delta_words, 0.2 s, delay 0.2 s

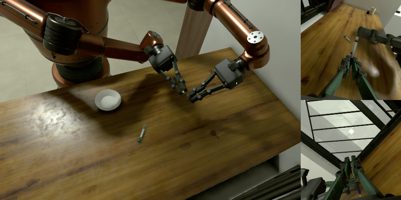R 154 530 429, 39 -1 -92, -75 57 -32, 7. L 219 591 439, -75 58 -32, -39 0 92, 8. Camera 1447, 7 82 57, 100 -9 0

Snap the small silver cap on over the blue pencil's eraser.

R right 5 down 8 away 2 tipaway 0 close 7 L left 1 up 1 tipaway 0 close 8
